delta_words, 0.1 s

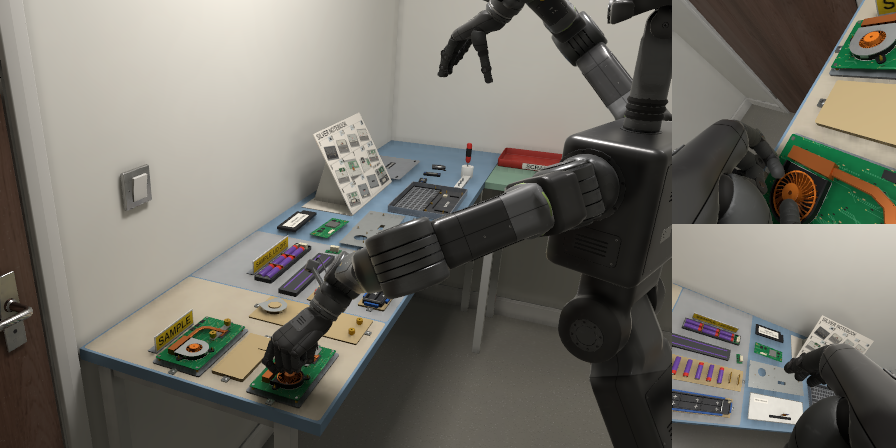R 285 173 1333, 0 100 0, -70 0 71, 96, tips 15 -12 123, 21 106 124, 4 106 125, -13 107 122, -28 104 102. L -71 691 966, -5 100 4, 85 3 53, 12, tips 18 -27 107, 17 -65 108, 6 -44 65, -10 -42 58, -22 -41 53. Base. Camera 725, 1 37 93, 100 -3 0

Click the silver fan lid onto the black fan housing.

R right 0 L left 3 up 18 away 17 tipnear 1 tipright 3 open 4t499503500i500496500m500501506r500501506l501502505 B500500500
